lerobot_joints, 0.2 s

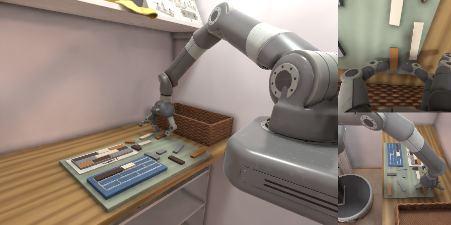R joints 40 61 18 74 -33 50 -30, 667 -319 46, 9 0 -100, 100 0 9, 28, tips 0 -27 158, 30 121 160, 0 24 160, -30 124 157. Torso joints 879. Base. Camera 40 512 441, 55 -79 -27, -81 -59 6
{"j1.pos": 39.7, "j2.pos": 61.2, "j3.pos": 18.3, "j4.pos": 74.5, "j5.pos": -33.0, "j6.pos": 49.9, "j7.pos": -30.2, "grip.pos": 18, "thumb_x.pos": 0.0, "thumb_y.pos": -26.9, "thumb_z.pos": 157.7, "index_x.pos": 30.3, "index_y.pos": 121.1, "index_z.pos": 160.2, "middle_x.pos": 0.0, "middle_y.pos": 24.5, "middle_z.pos": 160.0, "ring_x.pos": -30.3, "ring_y.pos": 124.3, "ring_z.pos": 157.5, "t1.pos": 879.3, "forward.pos": 0.0, "left.pos": 0.0, "turn_left.pos": 0.0}

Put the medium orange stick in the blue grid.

{"j1.pos": 39.7, "j2.pos": 61.1, "j3.pos": 18.3, "j4.pos": 74.6, "j5.pos": -33.0, "j6.pos": 49.8, "j7.pos": -30.2, "grip.pos": 19, "thumb_x.pos": 0.0, "thumb_y.pos": -27.0, "thumb_z.pos": 157.8, "index_x.pos": 30.3, "index_y.pos": 126.5, "index_z.pos": 155.8, "middle_x.pos": 0.0, "middle_y.pos": 24.7, "middle_z.pos": 160.2, "ring_x.pos": -30.3, "ring_y.pos": 125.1, "ring_z.pos": 156.9, "t1.pos": 879.3, "forward.pos": 0.1, "left.pos": 0.0, "turn_left.pos": 0.0}
